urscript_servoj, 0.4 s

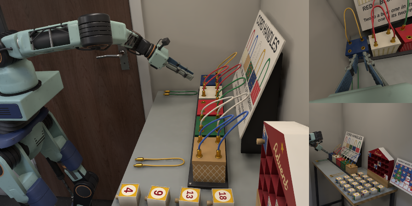R joints 13 81 72 110 38 -74 110, 607 323 127, 78 14 -62, 11 -99 -9, 21. Torso joints 414. Base. Camera 725 -816 584, -22 86 -45, 98 19 -11
servoj([0.2252, 1.4054, 1.2563, 1.9195, 0.6672, -1.2860, 1.9142])
rq_move(217)
set_torso([0.414])
set_base([0.000, 0.000, 0.0000])

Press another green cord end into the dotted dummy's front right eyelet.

servoj([0.1940, 1.4108, 1.4164, 1.7770, 1.2150, -1.2664, 1.6394])
rq_move(216)
